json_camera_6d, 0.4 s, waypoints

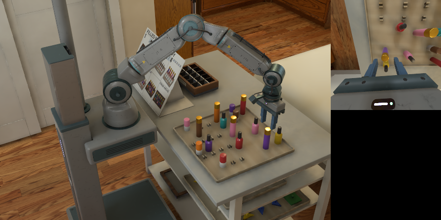R 414 52 1633, 5 81 59, -51 -49 71, 46. Camera 1161, -5 -81 -59
{"arm": {"position": [0.414, 0.052, 1.633], "rotation": [-0.861, 0.333, -0.384, -0.506, -0.486, 0.712], "gripper": 0.046}}

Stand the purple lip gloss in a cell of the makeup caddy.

{"arm": {"position": [0.416, 0.093, 1.659], "rotation": [-0.861, 0.337, -0.381, -0.506, -0.491, 0.709], "gripper": 0.046}}
